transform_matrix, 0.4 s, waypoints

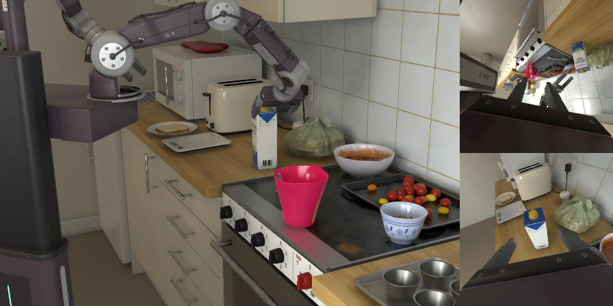R 482 -472 205, 68 44 -59, 55 -84 0, 105. L 330 -93 334, -16 -80 -57, 93 -32 20, 44. Camera -1232 -1008 636, 89 35 -30, 36 -93 -2
right matrix: 0.491 0.545 0.679 0.482 0.322 -0.838 0.440 -0.472 0.809 0.002 -0.587 0.205; gripper: 0.105
left matrix: 0.344 0.926 -0.157 0.330 0.500 -0.322 -0.804 -0.093 -0.795 0.198 -0.573 0.334; gripper: 0.044

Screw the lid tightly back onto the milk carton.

done
